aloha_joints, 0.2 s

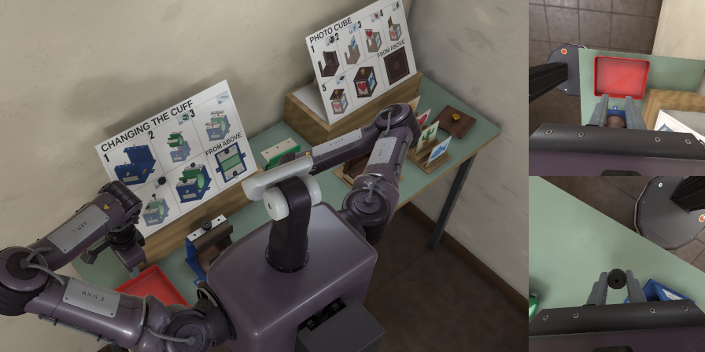R joints 91 62 -123 121 -62 -16 -70, 339 -256 95, -1 -1 -100, -59 81 0, 28. L joints 132 44 -130 125 -67 19 78, 398 190 285, 0 0 -100, 100 5 0, 26. Torso joints 822. Base. Camera -400 411 1572, 50 -39 -77, -59 -80 2
[2.307, 0.766, -2.264, 2.184, -1.165, 0.330, 1.355, 0.23, 1.590, 1.078, -2.154, 2.119, -1.079, -0.276, -1.227, 0.25, 0.822, 0.000, 0.000, 0.000]

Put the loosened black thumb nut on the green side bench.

[2.307, 0.767, -2.264, 2.187, -1.165, 0.329, 1.357, 0.23, 1.455, 1.039, -2.143, 2.024, -0.976, -0.335, -0.930, 0.18, 0.823, 0.000, 0.000, 0.000]
